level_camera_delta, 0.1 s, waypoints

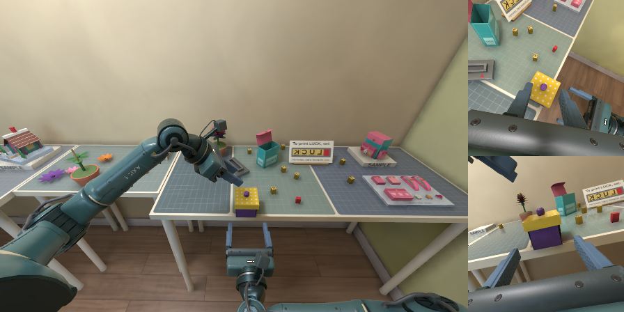R 40 467 315, 1 1 100, 100 0 -1, 92. L 3 331 391, 66 72 20, 27 1 -96, 46. Base. Camera 1202, 0 56 83, 100 0 0

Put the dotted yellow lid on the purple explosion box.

done
